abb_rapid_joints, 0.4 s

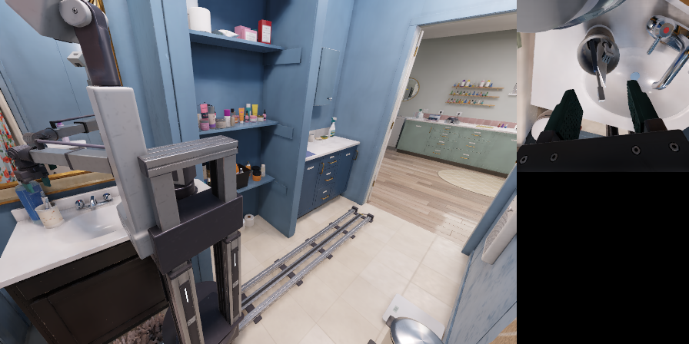R joints -35 198 183 0 -90 8, 692 447 236, 1 0 -100, 45 -89 0, 56. Torso joints 709. Base. Camera -702 283 754, 63 -65 -42, -71 -70 3
MoveAbsJ [-34.9,198.5,182.5,0.0,-89.6,7.8], vmax, fine, tool0;
g_MoveTo 56.0;
Set_torso [709.4];
Set_base [0.0,0.0,0.0];

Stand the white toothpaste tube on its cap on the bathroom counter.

MoveAbsJ [-34.8,198.4,182.5,0.0,-89.6,7.8], vmax, fine, tool0;
Set_torso [677.8];
